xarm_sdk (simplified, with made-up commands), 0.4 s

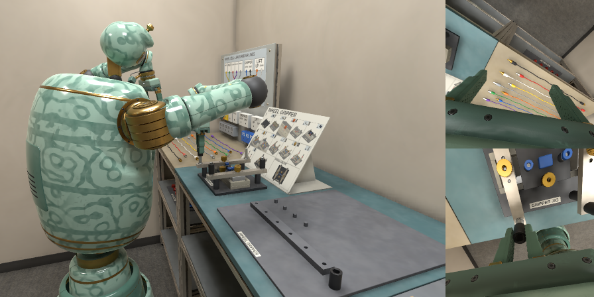R 412 2 124, 1 0 -100, -35 -94 0, 20. L 378 299 273, 21 0 -98, -1 100 0, 110. Base. Camera -214 -864 388, 63 74 -24, 76 -65 0
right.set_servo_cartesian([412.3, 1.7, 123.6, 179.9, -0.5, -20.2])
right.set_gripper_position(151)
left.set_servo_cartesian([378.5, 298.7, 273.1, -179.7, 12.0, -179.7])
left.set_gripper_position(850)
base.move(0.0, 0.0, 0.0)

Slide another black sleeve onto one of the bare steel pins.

right.set_servo_cartesian([412.5, 2.6, 113.4, 179.9, -0.5, -20.2])
right.set_gripper_position(3)
left.set_servo_cartesian([378.5, 298.8, 273.1, -179.8, 12.0, -179.7])
base.move(0.0, 0.1, 0.0)
